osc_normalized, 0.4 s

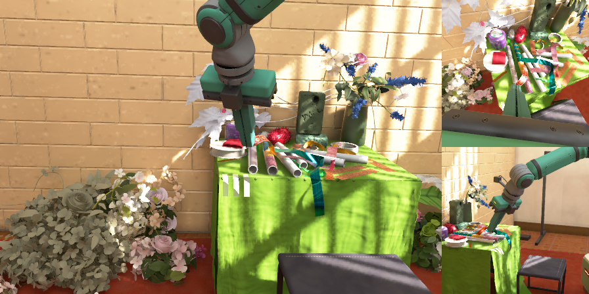R 573 -10 74, 40 -39 -83, -72 -69 -3, 1. Camera -87 336 257, 89 -38 -26, -39 -92 3

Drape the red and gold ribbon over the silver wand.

[0.108, 0.120, -0.213, 0.000, 0.000, 0.000, 0.99]
